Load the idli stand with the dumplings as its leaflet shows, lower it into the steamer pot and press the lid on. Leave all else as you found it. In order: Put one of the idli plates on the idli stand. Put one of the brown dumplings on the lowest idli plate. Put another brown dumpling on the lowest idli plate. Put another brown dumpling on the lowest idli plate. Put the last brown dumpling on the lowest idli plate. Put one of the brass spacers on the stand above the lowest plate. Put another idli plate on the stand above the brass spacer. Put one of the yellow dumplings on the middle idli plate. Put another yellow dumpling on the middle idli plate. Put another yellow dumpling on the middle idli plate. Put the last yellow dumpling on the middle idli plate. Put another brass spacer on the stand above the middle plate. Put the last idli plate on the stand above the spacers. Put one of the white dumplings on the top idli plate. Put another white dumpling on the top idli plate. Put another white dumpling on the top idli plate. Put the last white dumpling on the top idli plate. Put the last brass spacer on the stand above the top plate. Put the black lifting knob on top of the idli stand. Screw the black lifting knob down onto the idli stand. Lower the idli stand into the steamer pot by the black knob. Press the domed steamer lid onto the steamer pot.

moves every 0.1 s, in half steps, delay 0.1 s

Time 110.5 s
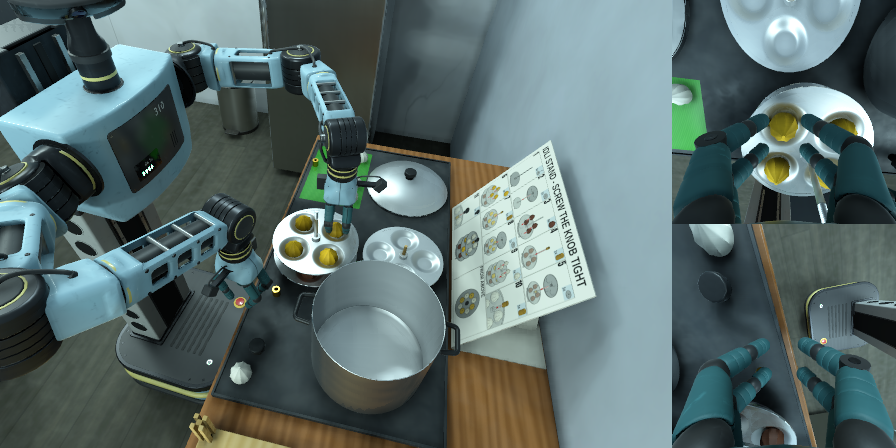C548 R461672359499600500410500544028t518478631i519522631m481522631r481478631e413598302 L509655397502600499488500401034t519526631i519476631m481474631r481527631e485606470

R542492516 L586492490477572432500
R544494517 L598510488467582426500
R537498516 L601522487455586426500
R528502511 L600530489447588433500
R518506507 L592534492445580444500
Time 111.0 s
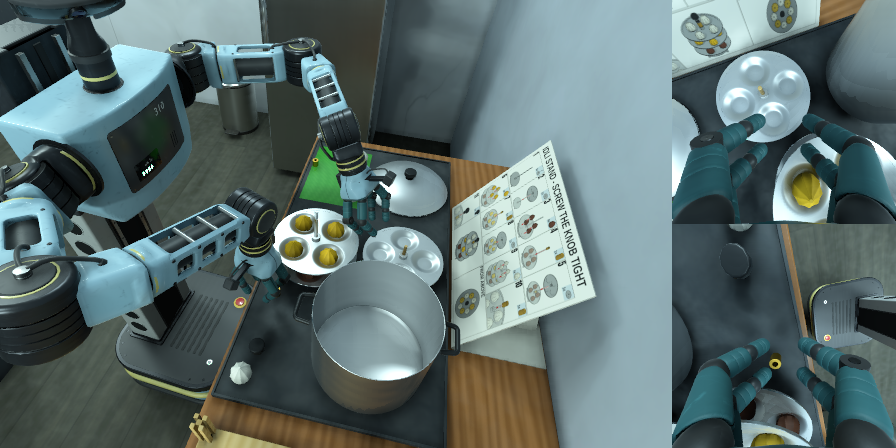C548 R470671362499600500410500544028t518478631i519522631m481522631r481478631e421598307 L531656392540583461432498427037t519527631i519473631m481473631r481527631e484611487

R512508505 L582534494446572455500
R507508504 L573536495448562465500
R507510504 L566542497453548472500
R507510504 L555548501462534480500
R504508501 L534538503475518486500
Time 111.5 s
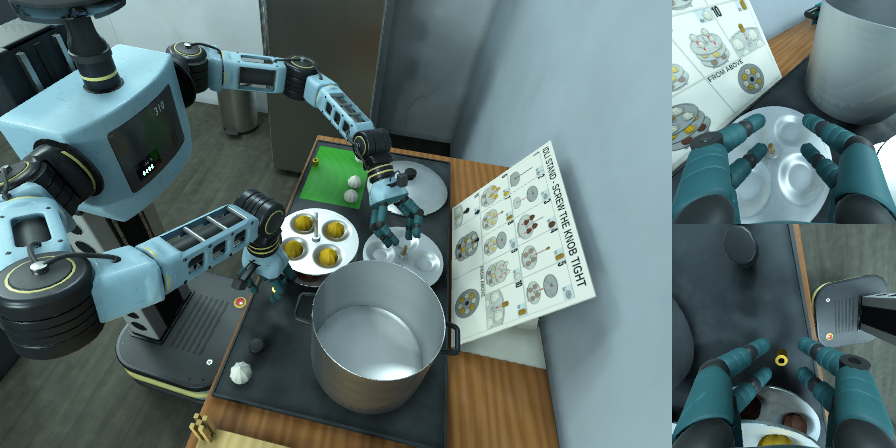C548 R473673363500600500410500544028t518478631i519522631m481522631r481478631e423599308 L546663390530553420407499464037t519527631i519473631m481473631r481527631e481628493

L514520502487508494500
L502506501
hold
hold
R500502500
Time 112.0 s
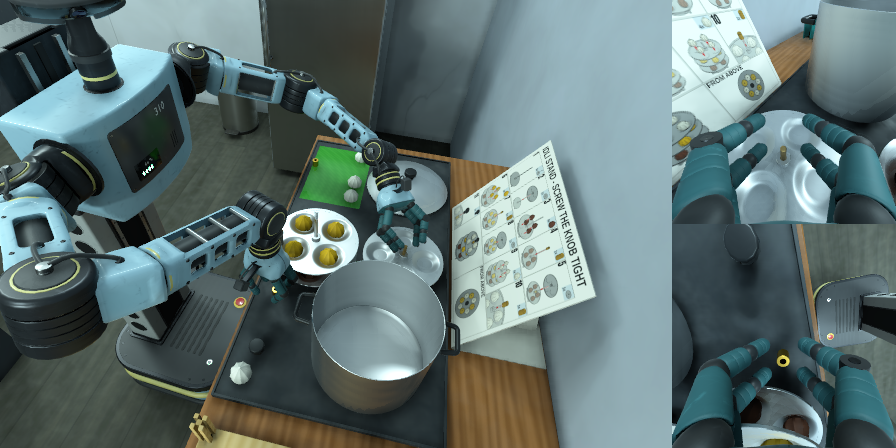C548 R473674363500600500410500544028t518478631i519522631m481522631r481478631e424599308 L548666390528547417405500468037t519527631i519473631m481473631r481527631e480633491

R500514500
R500528500
R498536499
R498536499e509508505
R498528499
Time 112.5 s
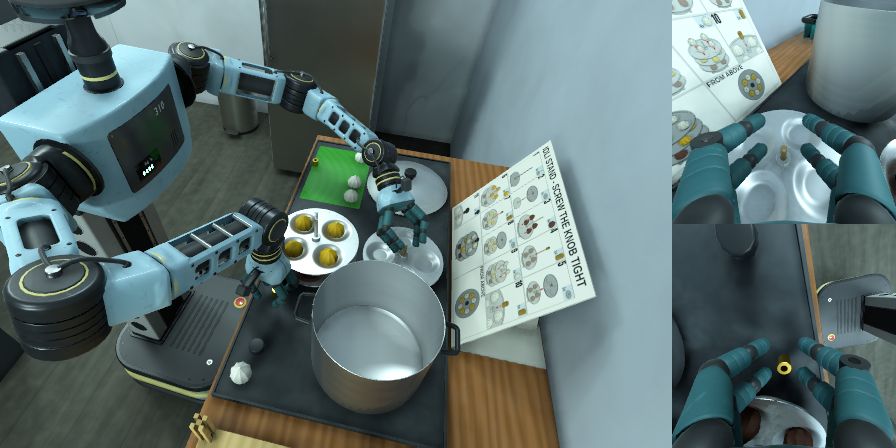C548 R473679363499600500410500544028t518478631i519522631m481522631r481478631e424601309 L549666390528547417405500468037t519527631i519473631m481473631r481527631e480633491

R499518502
hold
hold
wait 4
R497500497
hold
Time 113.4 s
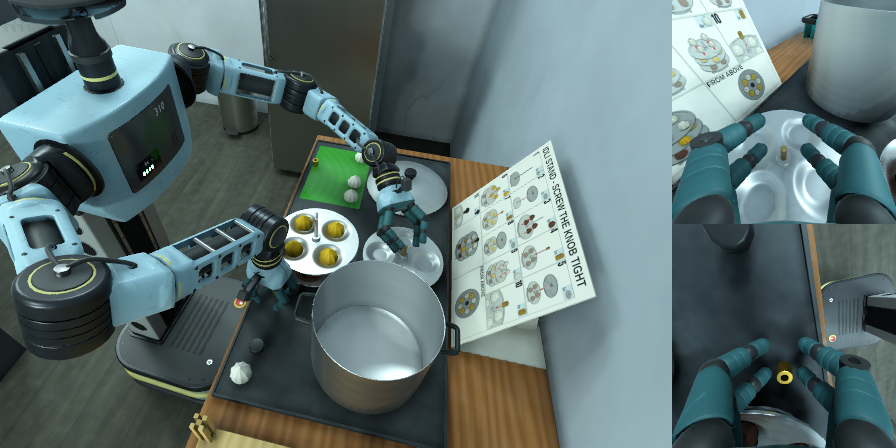C548 R473682363500600500410500544028t518478631i519522631m481522631r481478631e425601309 L549666390528547417405500468037t519527631i519473631m481473631r481527631e480633492

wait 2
R499498502
hold
Rm500492500r500508500
Rm500490501r500510501
Rm500490500r500510500
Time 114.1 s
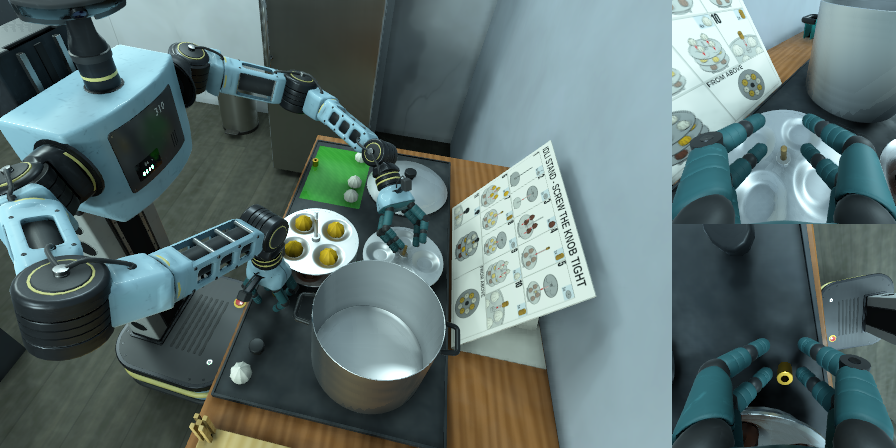C548 R473682363500600500410500544028t518478631i519522631m481519631r481481631e425601309 L549666390528547417405500468037t519527631i519473631m481473631r481527631e480633492

Rm500492500r500508500
Rm500489498r500510498
Rm500487497r500513497
Rm500487497r500513497
hold
Rr500513496
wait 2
R497476500
R497446500
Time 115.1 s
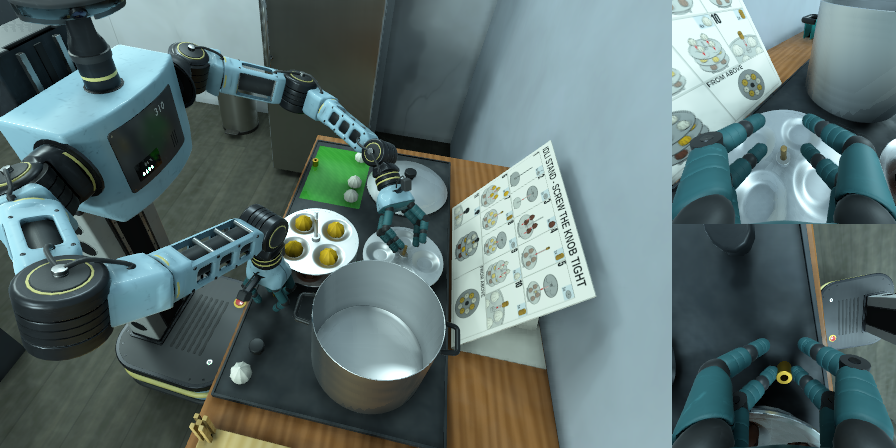C548 R473682363500600500410500544028t518478631i519522631m481514634r481486634e425601309 L548666390528547417405500468037t519527631i519473631m481473631r481527631e480633491

R499402502
R499370502500500500500
R502348504500502500500
R508344515500508500500
R531366543500526503500e527440545
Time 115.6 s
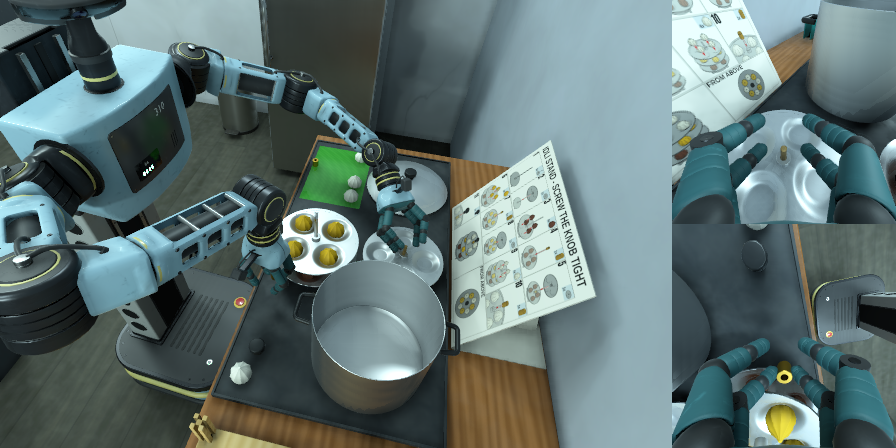C548 R474661363501600500410501544028t518478631i519522631m481515634r481486634e421594308 L548666390528547417405500468037t519527631i519473631m481473631r481527631e480633492

R558392577500546503500
R579416601499560502500
R583432609500566500500
R569458595500556497500
R550482570501542498500
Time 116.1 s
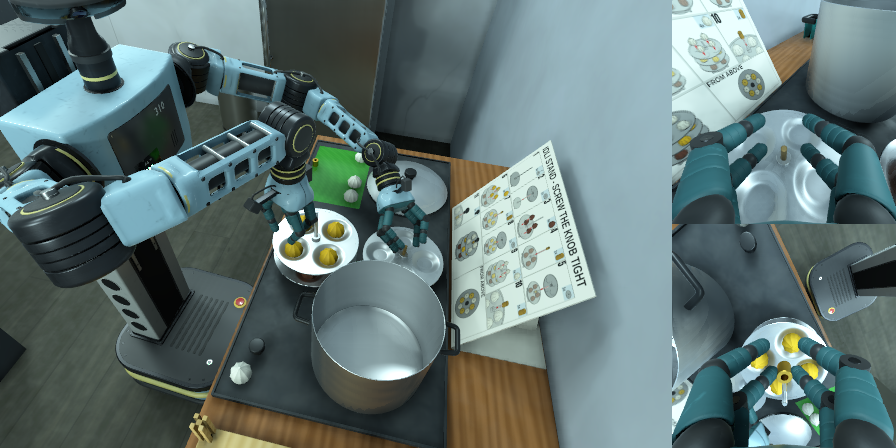C548 R487637380499600499433500574028t518478631i519522631m481515634r481486634e435582328 L549666390528547417405500468037t519527631i519473631m481473631r481527631e480633491

R527498539501526498500
hold
hold
hold
R498500499500500497500
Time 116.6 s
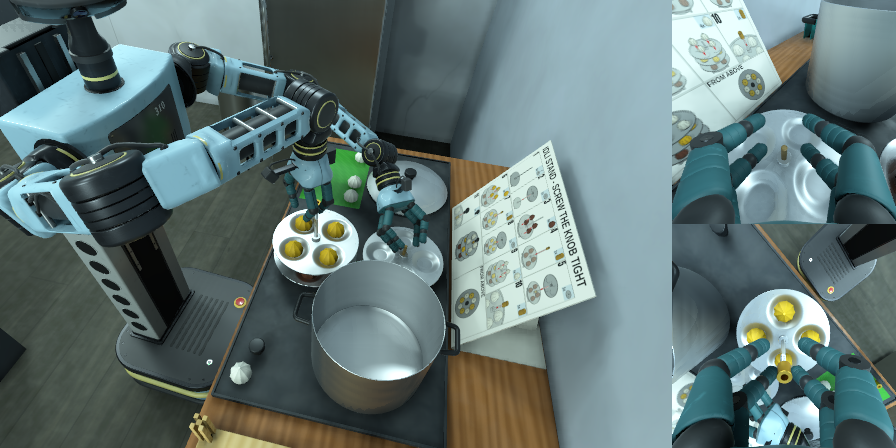C548 R492636387499600500445500583028t518478631i519522631m481515634r481486634e438581334 L549666390528547417405500468037t519527631i519473631m481473631r481527631e480633492

hold
hold
R496502499
R496506499
R497510497
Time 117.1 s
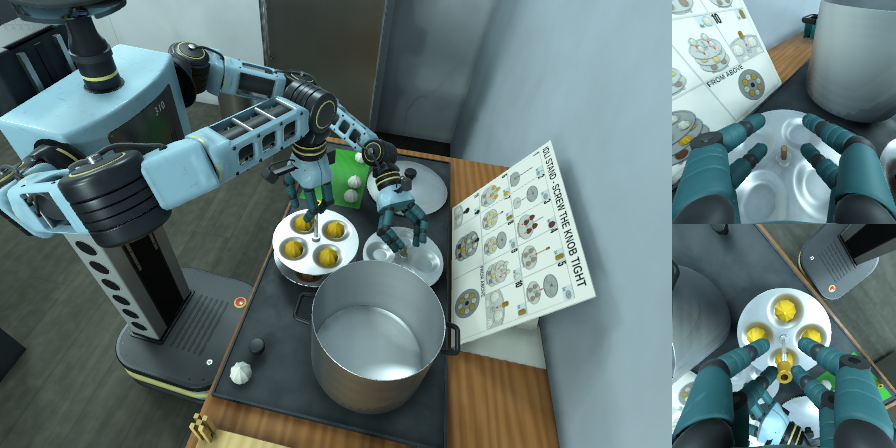C548 R493636387500600500445500583028t518478631i519522631m481515634r481486634e438581333 L549666390528547417405500468037t519527631i519473631m481473631r481527631e480633492

R497512497
hold
R497504500
hold
hold
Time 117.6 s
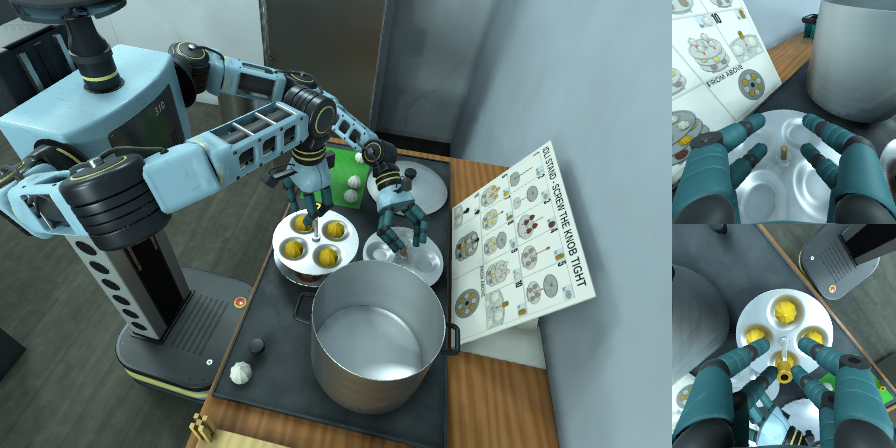C548 R492639387500600500445500583028t518478631i519522631m481515634r481486634e438582333 L549666390528547417405500468037t519527631i519473631m481473631r481527631e480633492

hold
R497514500
R497534500
R498558499
R497572497
R496572499
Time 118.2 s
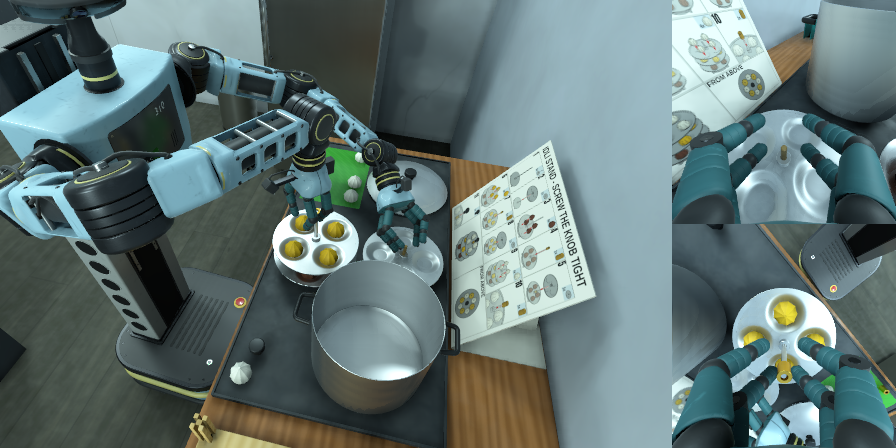C548 R492645387500600500444500583028t518478631i519522631m481515634r481486634e439585332 L549666390528547417405500468037t519527631i519473631m481473631r481527631e480633492

R497562500
R497546500
R497532500
hold
hold
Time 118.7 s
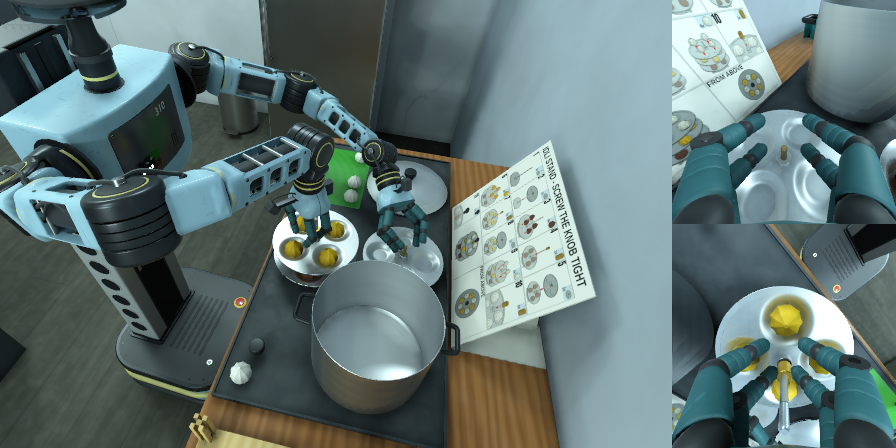C548 R492656387500600500444500583028t518478631i519522631m481515634r481486634e440589332 L549666390528547417405500468037t519527631i519473631m481473631r481527631e480633492

hold
hold
hold
Rm500490497r500510497 L497512497t500495500i500504500m500504500r500495500
Rm500497499r500503499 L498524496
R498496499t500499500i500501500m500501500r500499500 L498532496m500504500
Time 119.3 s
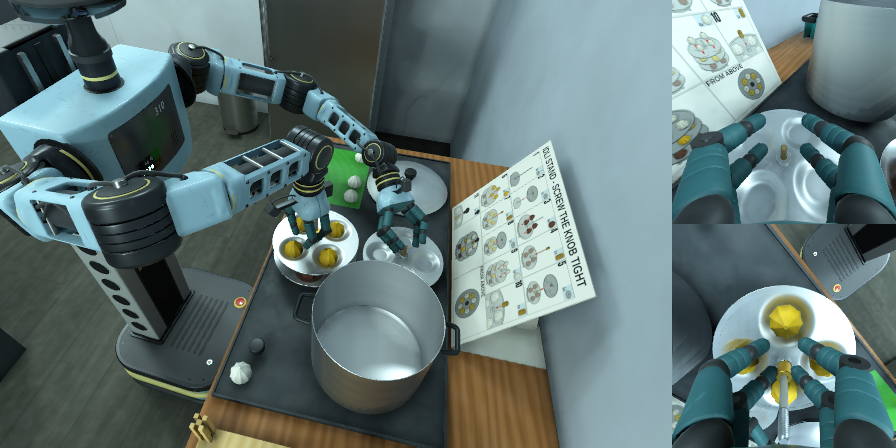C548 R492657387500600500444500583028t518478631i519522631m481515634r481485634e440589332 L549668390528547417405500468032t519523631i519475631m481476631r481524631e480634491

R498488499t500496500i500504500m500503500r500497500 L498530499i500503500r500496499
R497462500t500494500i500506500m500505499r500495499 L497524500t500492498i500512497m500512497r500487496
R497440500t500494500m500515497r500485497e492474506 L497514500t500498500i500503500m500503500r500495499
R497446500t500499500i500501500m500511498r500489498 Lt500501501i500499501m500499501r500502501
Rm500507498r500493498 L497502500t500504501i500496502r500506502
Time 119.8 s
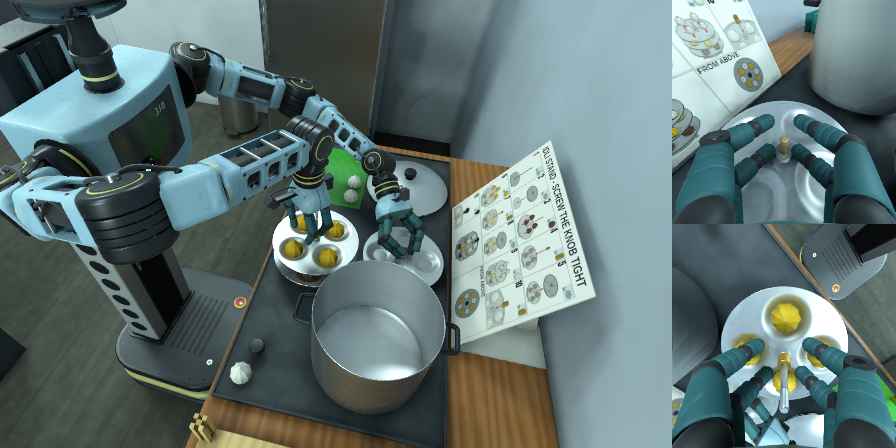C548 R492650387500600500445500583039t518472631i519527631m481524633r481477633e440587332 L549673389528547416405500468019t519518630i519482630m481482630r481516630e479636490

Rm500501499r500499499
Rm500499499
Rr500501500 Lr500501500
hold
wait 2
L497498497
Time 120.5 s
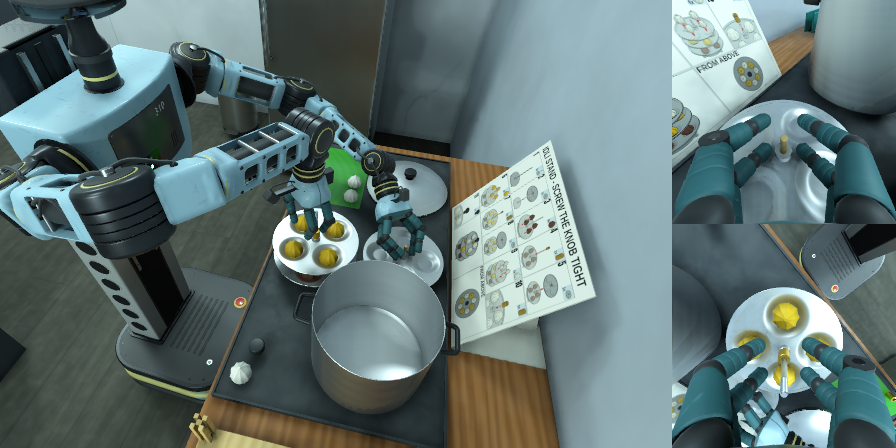C548 R492648387500600500444500583037t518473631i519526631m481526631r481474631e439585332 L549673390528547417405500468026t519521631i519479631m481479631r481522631e479636490

hold
hold
L496498499
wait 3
Lm500512499r500488499
Lm500513498r500487498
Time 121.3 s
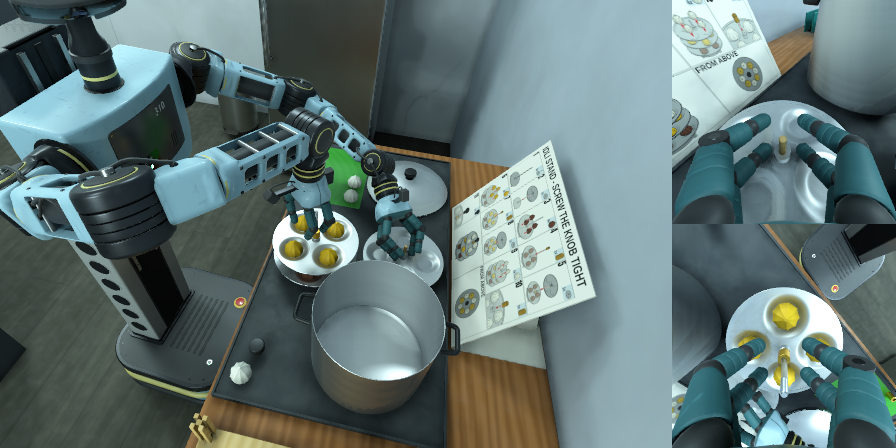C548 R492648387500600500444500583037t518473631i519526631m481526631r481474631e439585332 L548673389528547417405500468026t519521631i519479631m481479631r481522631e479636489

Lm500514498r500487498
Lm500515496r500486496
Lm500516495r500485496
L497498500
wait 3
R482502481500492500500i500501500m500501500r500499500 L497472500
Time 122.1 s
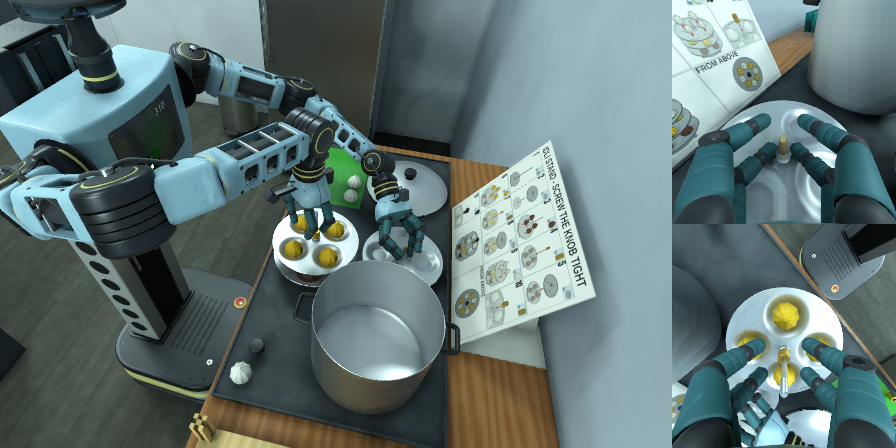C548 R492648387500600500444500583037t518473631i519526631m481526631r481474631e439585332 L549673389528547417405500468026t519521631i519479631m481485632r481515632e479636489

R463506460500484500500 L496442499
R439516430500472500500 L490398499e514446517
R421528408502464501500 L477368499e513428527
R415536391502458501500 L452354498e507418541
R417540382499456502500 L425358498
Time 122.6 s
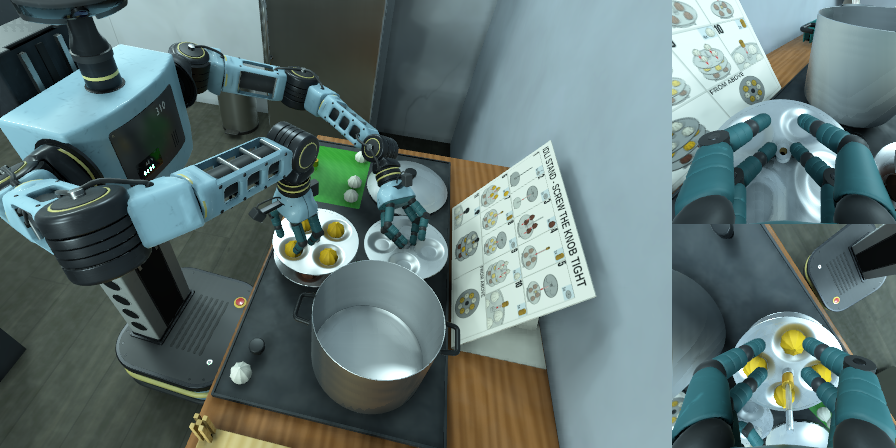C548 R484651377500600500434500575038t518473631i519527631m481527631r481473631e432586321 L548659389529547417405500467026t519521631i519479631m481485632r481514632e481628493

R424542378499454502500 L402372500
R433544373499454502500 L385386501
R447538390499460502500 L392414499
R468524430 L429452499
L466480499
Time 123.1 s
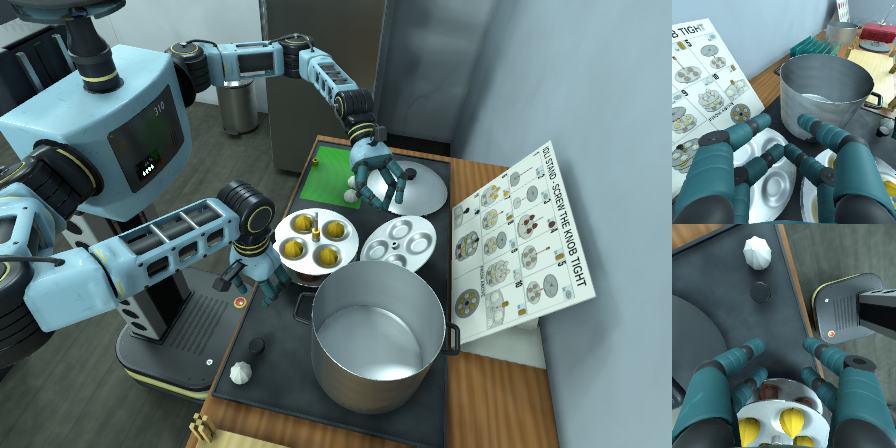C548 R469660351501600501413500549038t518473631i519527631m481527631r481473631e411595302 L528632389529547417406500467026t519521631i519479631m481494629r481506630e479613504

R498502493
hold
hold
hold
L506514502509508489500m500484502r500515501
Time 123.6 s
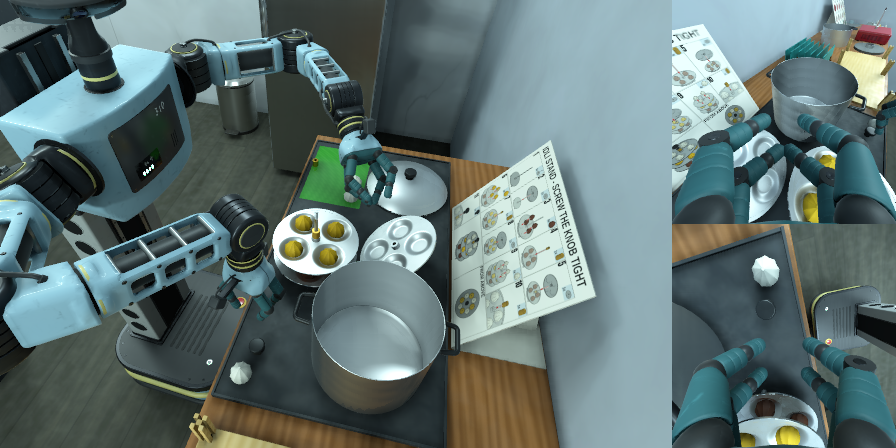C548 R468661347500600500411500545038t518473631i519527631m481527631r481473631e408596300 L524630389529547417405500468026t519521631i519479631m481494629r481506630e479612505

L519532503518518479500
L530550505526528467500
L534558506527532460500
L536564507527534454500m500498500
L536568507526532451500
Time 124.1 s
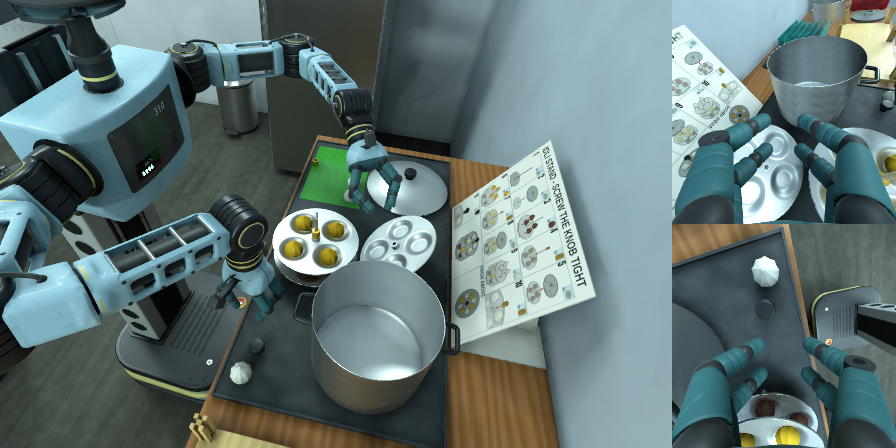C548 R468661347500600500411500545038t518473631i519527631m481527631r481473631e408596300 L529637389525553419403519482026t519521631i519479631m481479631r481520631e480614502

L529578507524530452500
L522586506520526453500
L510586504512520462500
L502576504508514473500
L497548503
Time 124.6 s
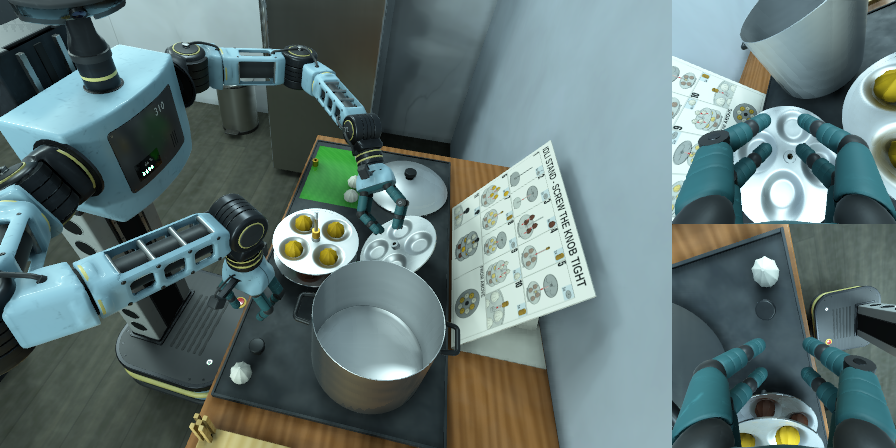C548 R468661347500600500411500545038t518473631i519527631m481527631r481473631e408596300 L535655390527557423414551508026t519521631i519479631m481479631r481521631e481620499

hold
L496506502500500497500
hold
hold
hold
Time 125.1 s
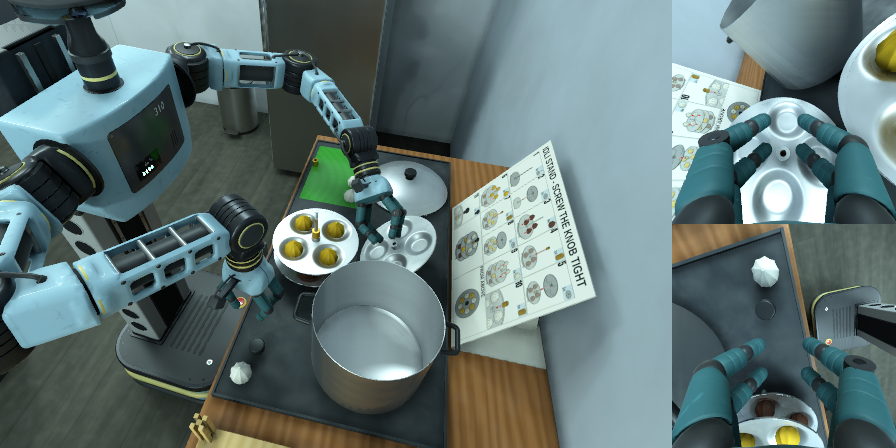C548 R468661347500600500411500545038t518473631i519527631m481527631r481473631e408596300 L535661391529557423418557511026t519521631i519479631m481479631r481521631e480623499

L507510501
L514520499
L518526497
L517524499
L513518501499500502500
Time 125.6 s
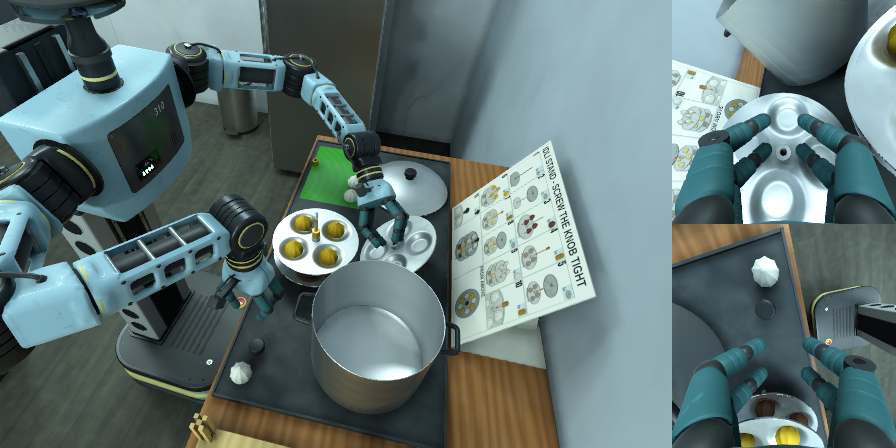C548 R468661347500600500411500545038t518473631i519527631m481527631r481473631e408596300 L537664390529557423418557511026t519521631i519479631m481479631r481521631e481624498

L508512499
L504506501500500500500
hold
hold
L497498500500500500500
hold
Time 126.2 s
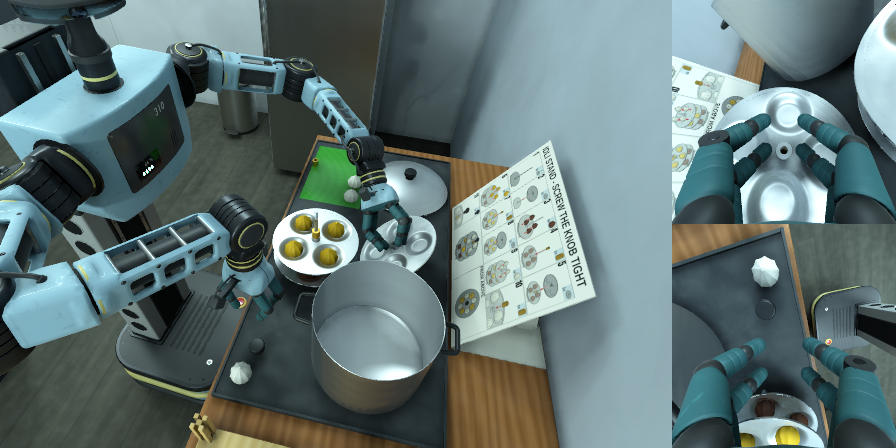C548 R468661347500600500411500545038t518473631i519527631m481527631r481473631e408596300 L539667390528557423418556511026t519521631i519479631m481479631r481521631e481626496

hold
Lm500512499r500487499
Lm500514498
Lm500514498r500487498
Lm500515496r500486496
Lm500516495r500485495
hold
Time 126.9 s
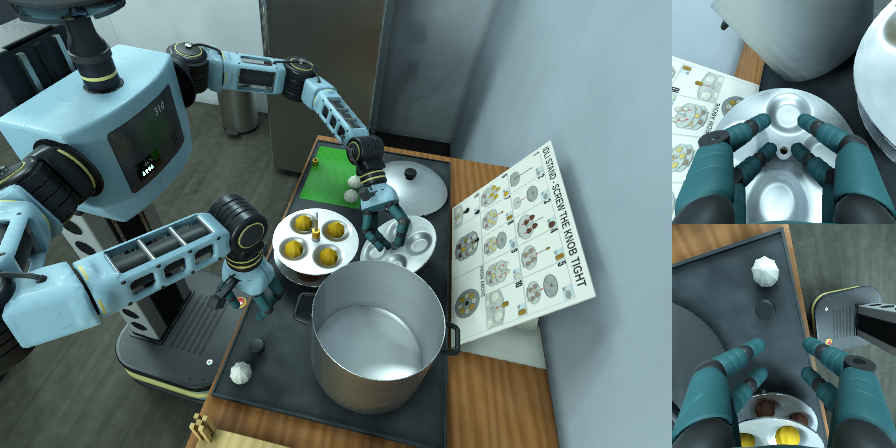C548 R468661347500600500411500545038t518473631i519527631m481527631r481473631e408596300 L539666390528557423418556511026t519521631i519479631m481485632r481515632e481626496

Lm500515494r500485495
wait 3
L499500502
hold
hold
L502490501
L503476500
L507458498502500504500
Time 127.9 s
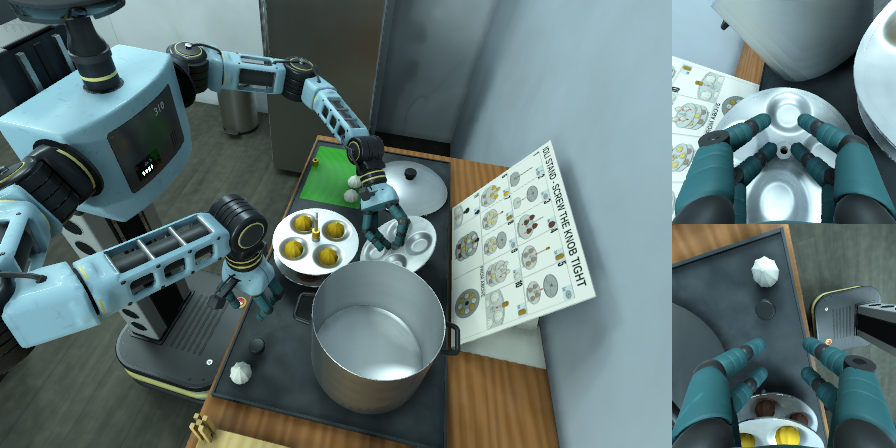C548 R468661347500600500411500545038t518473631i519527631m481527631r481473631e408596300 L539666390528557423418556511026t519521631i519479631m481485632r481516632e481626496

L510446498502500510500
L515434498503498518500
L517428496505498525500
L517420496506498532500
L511430496506498529500
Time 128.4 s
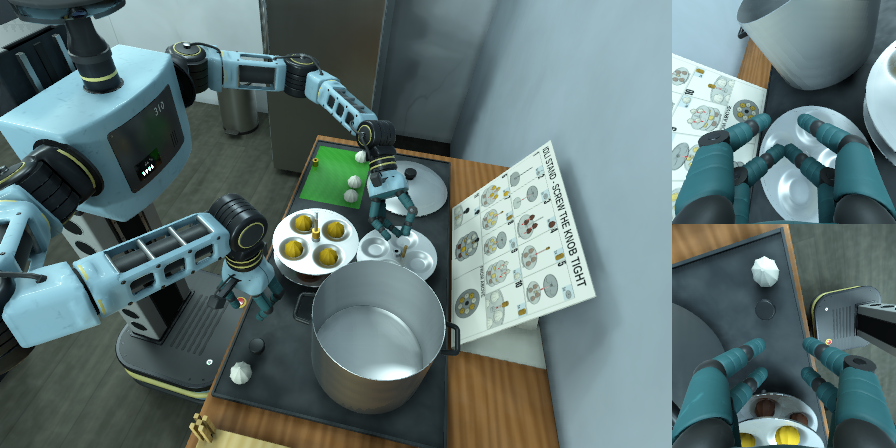C548 R468661347500600500411500545038t518473631i519527631m481527631r481473631e408596300 L542655390523560424413548511026t519521631i519479631m481494629r481507629e482621493

L504454498504498520500
hold
L499494502500500503500
hold
hold
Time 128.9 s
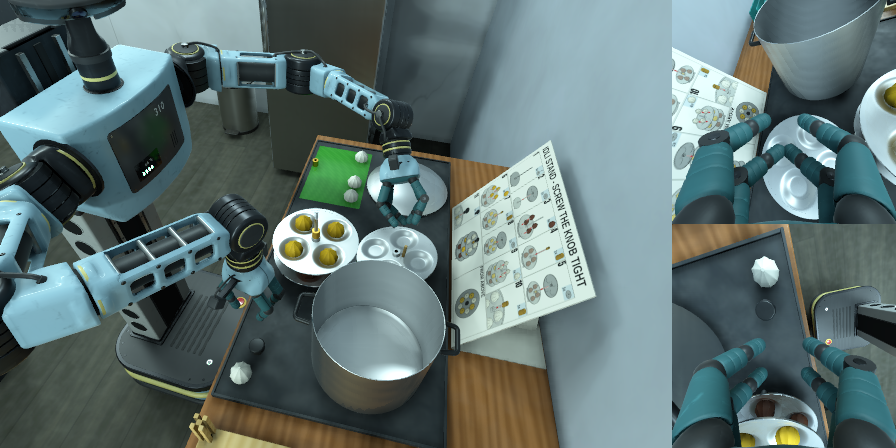C548 R468661347500600500411500545038t518473631i519527631m481527631r481473631e408596300 L543646389515565426407535512026t519521631i519479631m481494629r481507629e484617487

hold
L497502503496490505500t500505500i500495499m500480502r500518501
L497508503492478509500t500510500i500490500m500475502r500524502
L498512506488466514500
L498516506486458517500
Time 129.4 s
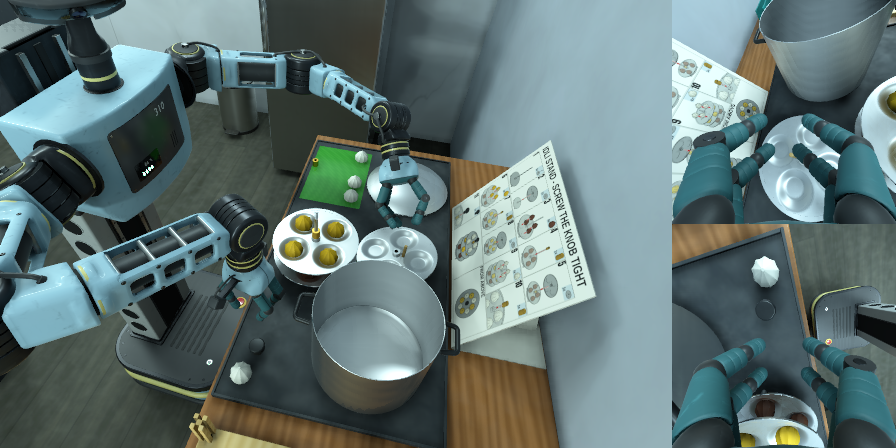C548 R468661347500600500411500545038t518473631i519527631m481527631r481473631e408596300 L544647389519564425405532504038t519528631i519473631m481478631r481522631e484617489

L499518507483454517500r500506500
L498520506481452515500
L499522507480450514500
L498526506478450513500
L495538506477452512500
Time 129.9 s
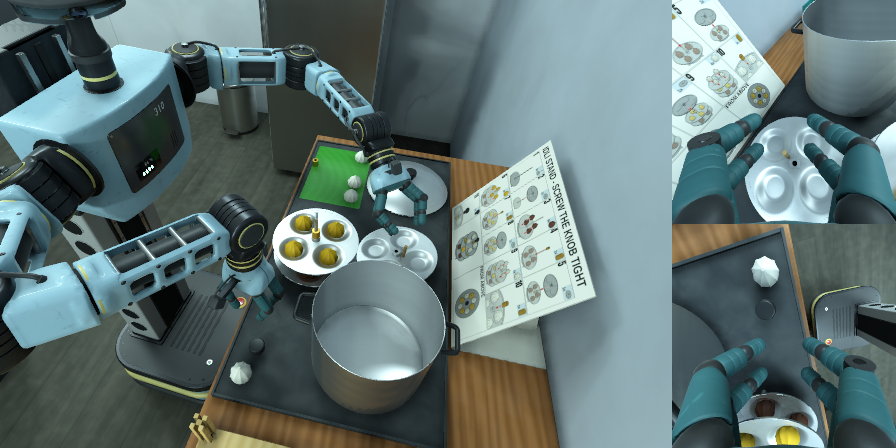C548 R468661347500600500411500545038t518473631i519527631m481527631r481473631e408596300 L545652391538557427408519467046t519531631i519469631m481469631r481531631e482617495

L496550505478456510500
L496554505481464507500
L497548503483472504500
L497532503
hold
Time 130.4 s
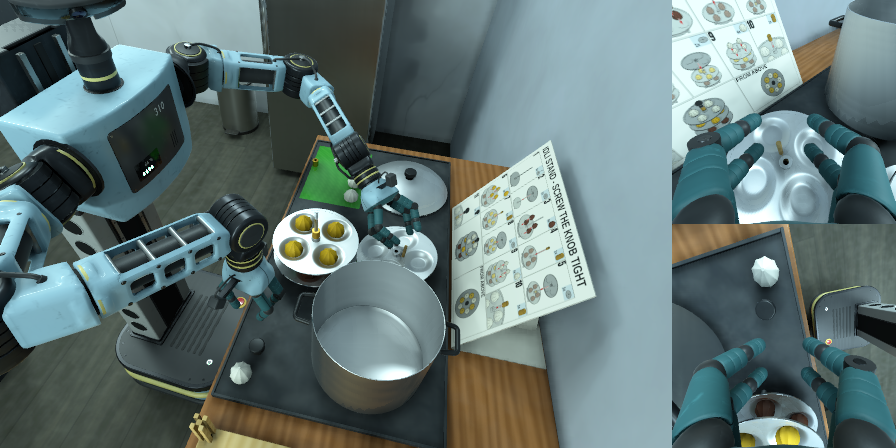C548 R468661347500600500411500545038t518473631i519527631m481527631r481473631e408596300 L545662391554550433420507441046t519531631i519469631m481469631r481531631e481624497

hold
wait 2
Lm500510500r500490500
hold
Lm500508500
hold
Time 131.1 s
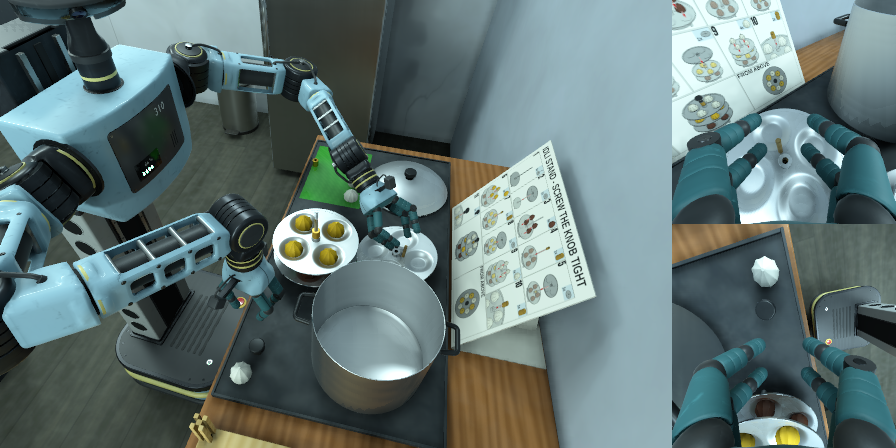C548 R468661347500600500411500545038t518473631i519527631m481527631r481473631e408596300 L545663392556549433421507439046t519531631i519469631m481475631r481525631e480627497

hold
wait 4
L499520502
L499540502
L499550502
L499546502
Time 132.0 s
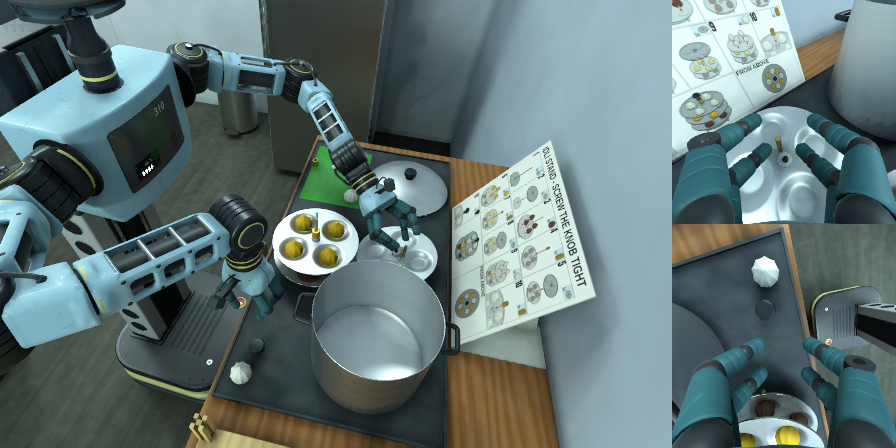C548 R468661347500600500411500545038t518473631i519527631m481527631r481473631e408596300 L545666391556549433421507439046t519531631i519469631m481479631r481521631e480628496

L497534500
L497522500
L496514502
hold
hold
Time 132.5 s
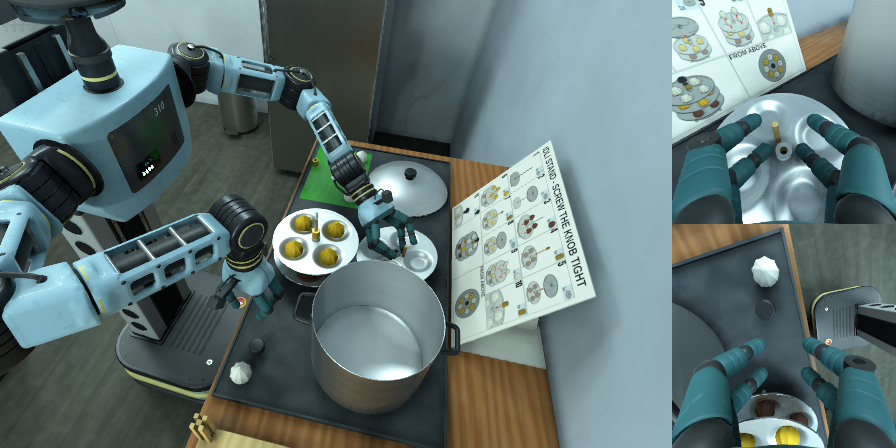C548 R468661347500600500411500545038t518473631i519527631m481527631r481473631e408596300 L545673391556549433421507439046t519531631i519469631m481479631r481521631e479632495

L499500502
Lm500501501
hold
hold
Lm500499500r500488499
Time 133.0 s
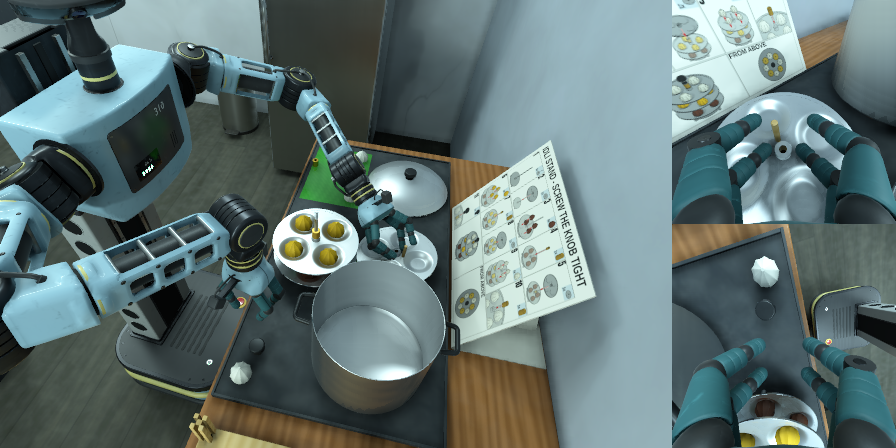C548 R468661347500600500411500545038t518473631i519527631m481527631r481473631e408596300 L545674392556549433421507439046t519531631i519469631m481479632r481521631e479633495

Lm500513498r500486498
Lm500515497r500488498
Lr500492498
Lm500511497r500493498
Lr500492497
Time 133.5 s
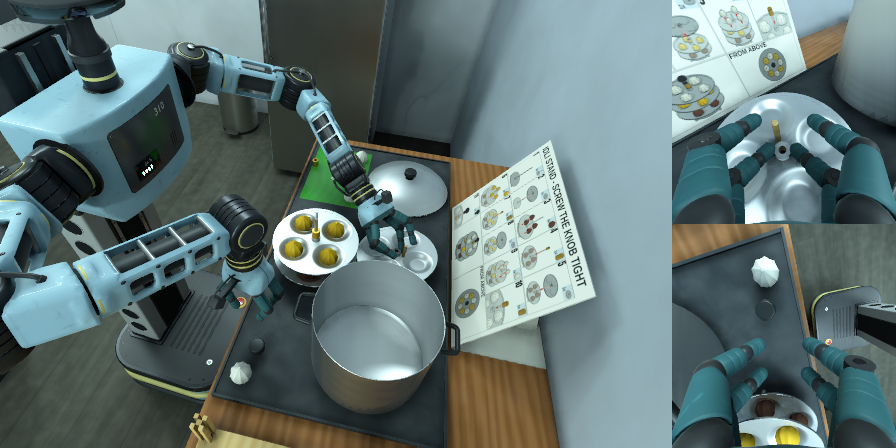C548 R468661347500600500411500545038t518473631i519527631m481527631r481473631e408596300 L545673392556549433421507439046t519531631i519469631m481483632r481514632e479632495

Lm500509497
hold
hold
Lm500517494r500483493
Lm500518493r500482492
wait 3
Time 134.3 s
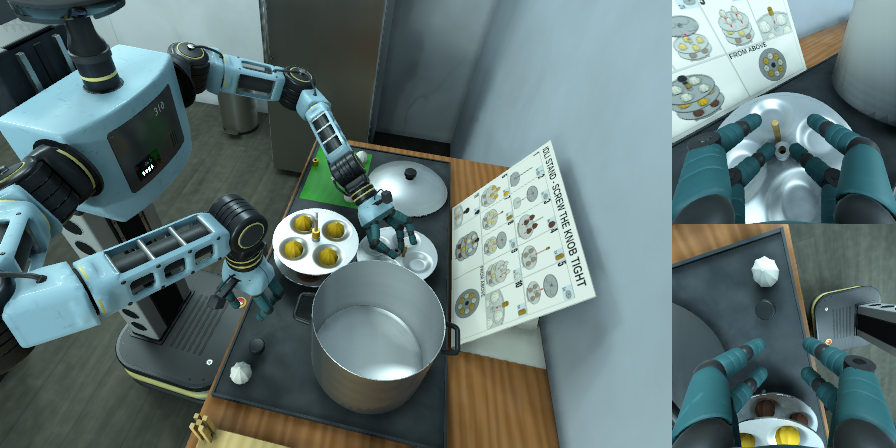C548 R468661347500600500411500545038t518473631i519527631m481527631r481473631e408596300 L545674392556549433421507439046t519531631i519469631m481483632r481513631e479633495

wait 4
L497498500
L497494500
L497490500
L499484502
L499480502
L499478502
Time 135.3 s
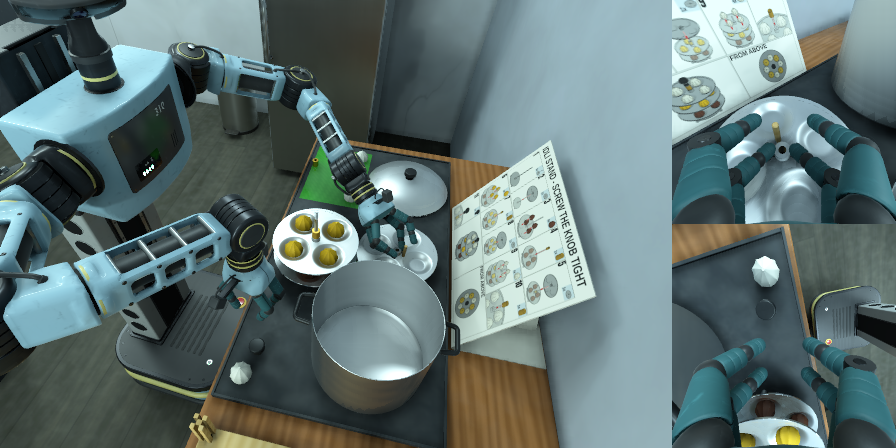C548 R468661347500600500411500545038t518473631i519527631m481527631r481473631e408596300 L545672392556549433421507439046t519531631i519469631m481483632r481513631e479632496

hold
hold
L497496500
hold
hold
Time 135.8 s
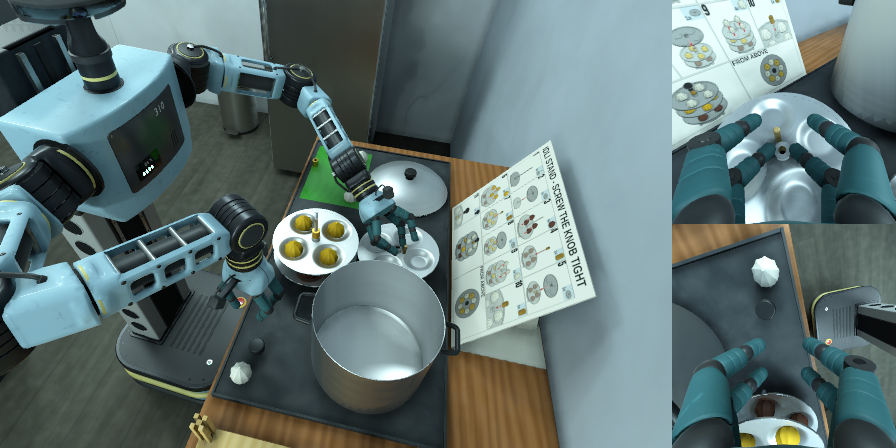C548 R468661347500600500411500545038t518473631i519527631m481527631r481473631e408596300 L545670392556549433421507439046t519531631i519469631m481483632r481513631e480631496

hold
L499488502
L499478502
L499468502
L497464500
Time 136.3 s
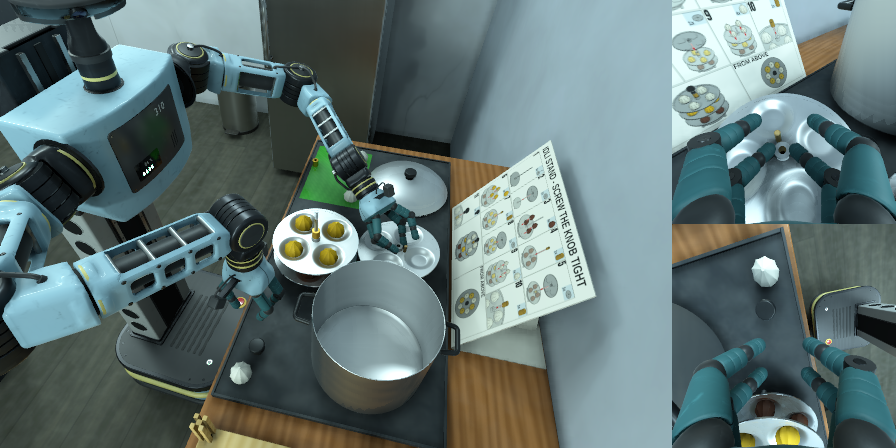C548 R468661347500600500411500545038t518473631i519527631m481527631r481473631e408596300 L545668392556549433421507439046t519531631i519469631m481483632r481513631e480630496

L497464500
L499464502
L499464502
L499464502e504478501
L502460501500498500500e507476495
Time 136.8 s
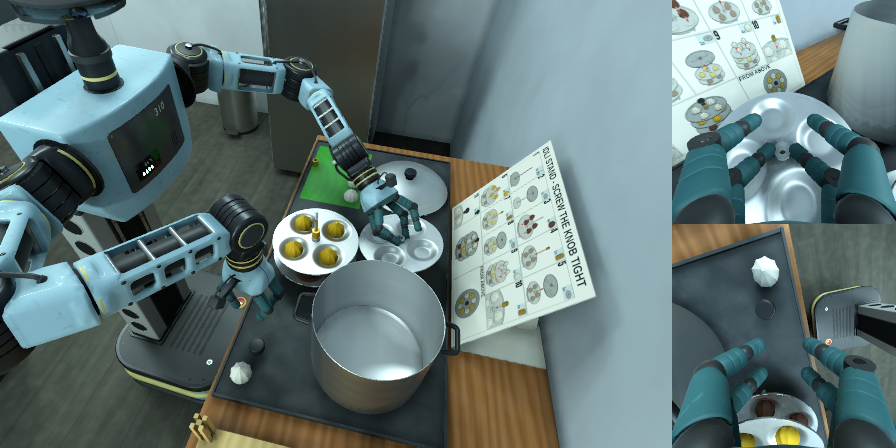C548 R468661347500600500411500545038t518473631i519527631m481527631r481473631e408596300 L545661392556549433421507439046t519531631i519469631m481483632r481513631e480626497

L503456500500496500500e505474497
L508448499502494501500
L511442499502490501500
L511430499502486504500
L507420498502480507500
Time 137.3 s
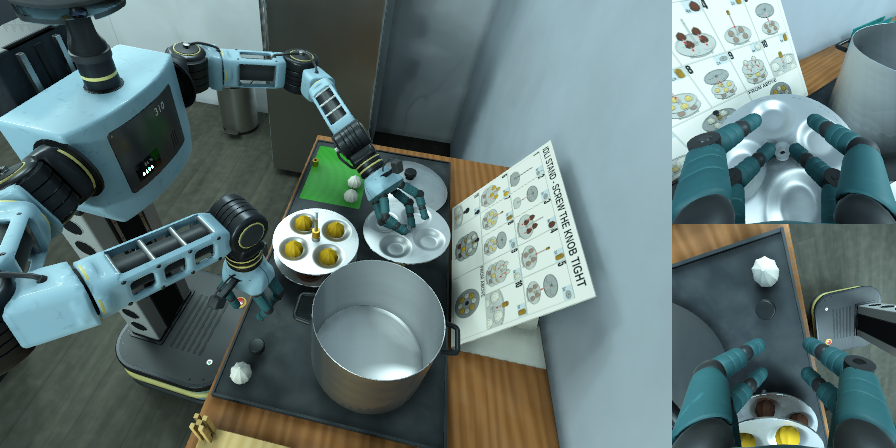C548 R468661347500600500411500545038t518473631i519527631m481527631r481473631e408596300 L547650391558550436424507436046t519531631i519469631m481483632r481513631e482621496

L498410499505474510500
L486408498505470512500
L462414498504470511500
L435428496502474510500
L409450495502480507500
